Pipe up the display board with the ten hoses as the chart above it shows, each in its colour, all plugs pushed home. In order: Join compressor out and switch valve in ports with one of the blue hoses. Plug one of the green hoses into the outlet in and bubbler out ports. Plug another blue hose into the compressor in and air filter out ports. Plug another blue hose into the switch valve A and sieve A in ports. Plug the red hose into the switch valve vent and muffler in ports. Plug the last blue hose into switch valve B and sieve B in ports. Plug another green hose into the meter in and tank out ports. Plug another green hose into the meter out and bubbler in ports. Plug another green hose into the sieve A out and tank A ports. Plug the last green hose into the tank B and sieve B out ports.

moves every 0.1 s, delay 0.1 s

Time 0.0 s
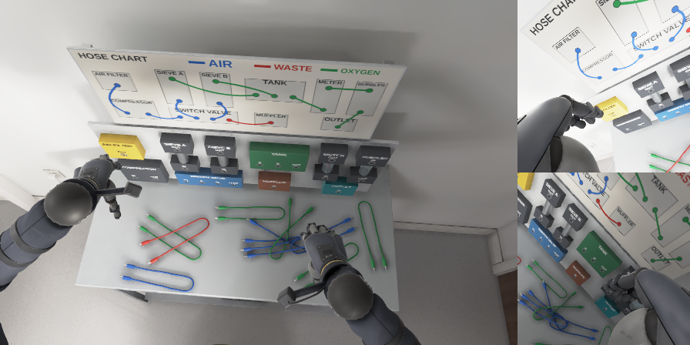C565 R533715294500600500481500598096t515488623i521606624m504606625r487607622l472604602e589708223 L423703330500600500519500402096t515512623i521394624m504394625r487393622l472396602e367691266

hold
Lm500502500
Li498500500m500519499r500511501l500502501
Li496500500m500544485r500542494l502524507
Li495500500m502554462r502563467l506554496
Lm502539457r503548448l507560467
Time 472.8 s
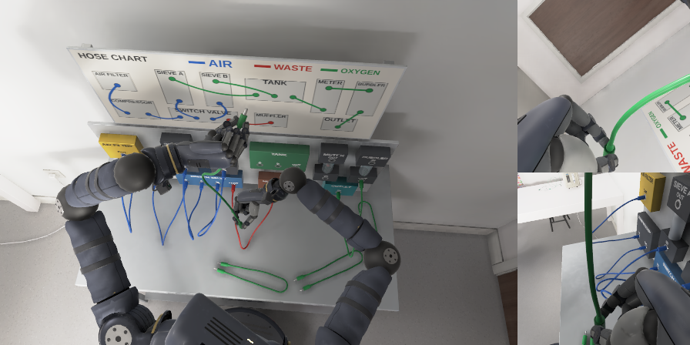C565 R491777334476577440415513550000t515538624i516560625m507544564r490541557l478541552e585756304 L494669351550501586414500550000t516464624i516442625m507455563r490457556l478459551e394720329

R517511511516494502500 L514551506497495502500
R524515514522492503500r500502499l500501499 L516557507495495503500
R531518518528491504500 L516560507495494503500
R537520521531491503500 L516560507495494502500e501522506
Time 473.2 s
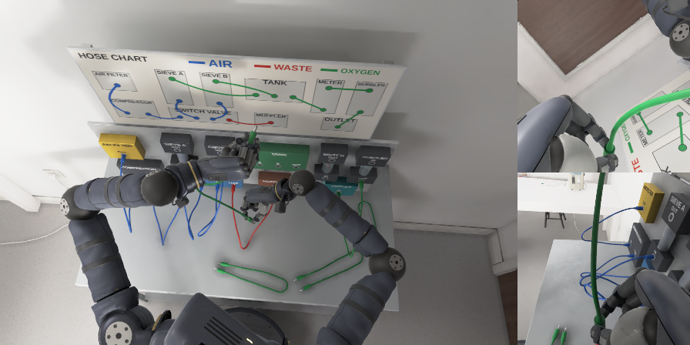C565 R501784342478591466409493542000t515538623i516560625m507545563r490543556l478542551e591761298 L501695355542508590409500542000t516464624i516442625m507455563r490457556l478459551e393731332

R540520521532491501500 L516560507496494502500
R542518520532492500500 L515560507496494502500
R544517519532493497500e524511467 L515561507495494502500
R546516518532495495500e523507466 L515560508495494502500
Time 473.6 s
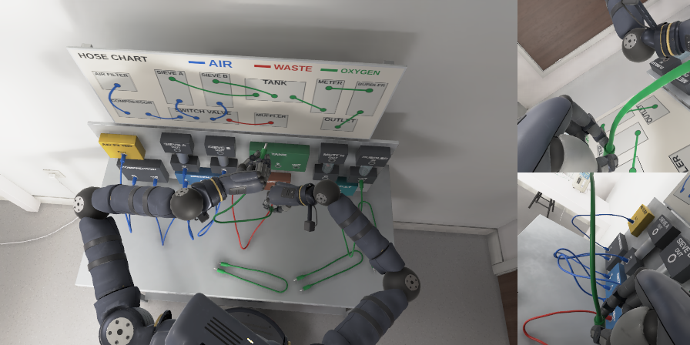C565 R517792351479598503406478526000t515538623i516560625m507545563r490543556l478542550e599766289 L506718358535514593406500535000t516464624i516442625m507455563r490457556l478459551e395739334

R548514517532496493500e521506465 L516560507495494502500
R550513515531497491500e520505463 L516560507495494502500
R553511513530498488500 L515560507495494502500t502471488
R553510510529499486500 L515560507496494501500
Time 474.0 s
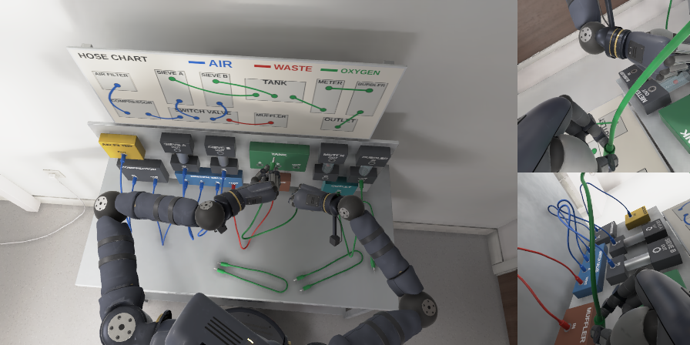C565 R538797360488588547402481511000t515538623i516560625m507545563r490543556l478542550e608769274 L513744361526522594404500527000t516464624i516442625m507455563r490457556l478459551e402753337

R548508508526499487500 L515560507496494501500
R541507505522499488500 L514558507495494501500
R530505503516500491500 L512552507496494501500
R519502502510500494500 L510544506497495501500
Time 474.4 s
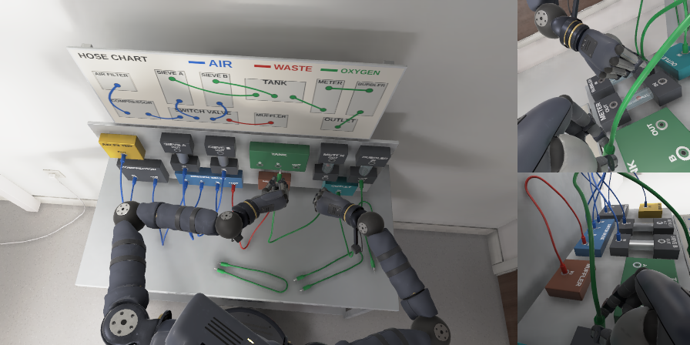C565 R560800365503564576400498505000t515538623i516560625m507545563r490543556l478542550e614769257 L519773365516530594401500517000t515464625i516442625m507455563r490457556l478459551e411774335

R508501501 L508532504497497500500
R502500501501500499500 L505519503498498500500
L501509501
hold
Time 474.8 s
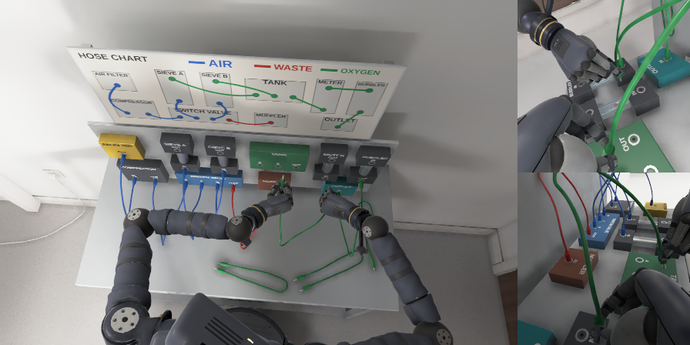C565 R562800365504561579400500505000t515538623i516561625m507545563r490543556l478542550e615769256 L522782366512532594401500513000t515464625i516442625m507455563r490457556l478459551e414779334

hold
L500499500t504471487
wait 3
R499500500 L500499500
hold
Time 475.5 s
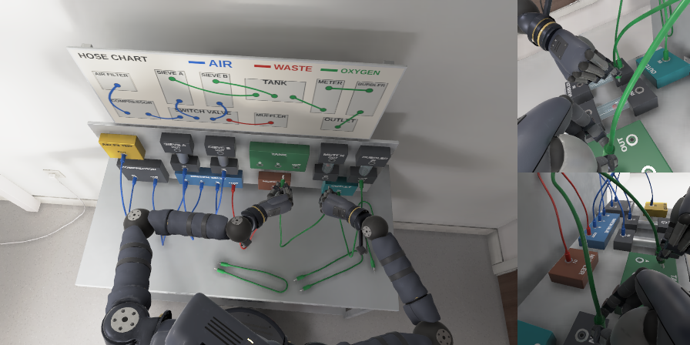C565 R562800365504561579400500505000t515538623i516561625m507545563r490543556l478542550e615769256 L522783366513532594401500513000t515464625i516442625m507455563r490457556l478459551e414780333

hold
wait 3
R500500500
R499504503500499500500
R499509506499499500500
